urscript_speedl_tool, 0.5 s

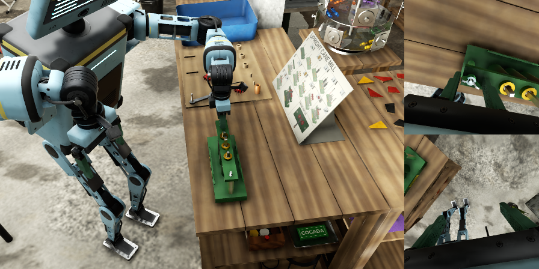R -265 622 554, 0 100 0, -47 0 -88, 110. L 39 872 941, 0 100 0, 12 0 -99, 44. Base. Camera 1012, -3 71 71, 100 4 0

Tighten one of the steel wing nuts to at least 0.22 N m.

speedl(in_tool([0.000, 0.000, 0.000, 0.00, 0.00, 0.00]), a=5) # right
rq_move(0) # right
speedl(in_tool([0.000, -0.001, 0.001, 0.00, -0.01, -2.06]), a=5) # left
rq_move(154) # left
set_base([0.000, 0.000, 0.000])
